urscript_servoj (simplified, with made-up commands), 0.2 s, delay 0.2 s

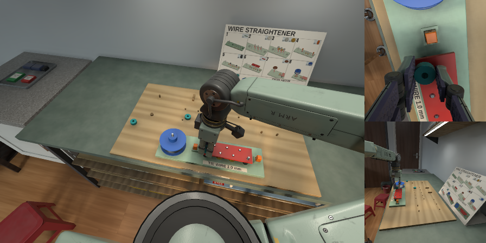R joints 76 112 -81 142 -70 78 166, 519 -7 842, 0 0 -100, 98 -19 0, 26. Torso joints 592. Base. Camera 231 16 1316, 62 13 -77, 21 -98 0
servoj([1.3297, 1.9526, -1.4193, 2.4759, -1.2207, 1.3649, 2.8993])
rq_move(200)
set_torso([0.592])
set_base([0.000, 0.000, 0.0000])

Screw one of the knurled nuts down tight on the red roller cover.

servoj([1.3177, 1.8592, -1.3924, 2.4760, -1.2561, 1.4496, 2.3797])
rq_move(168)
set_base([0.000, 0.000, 0.0002])
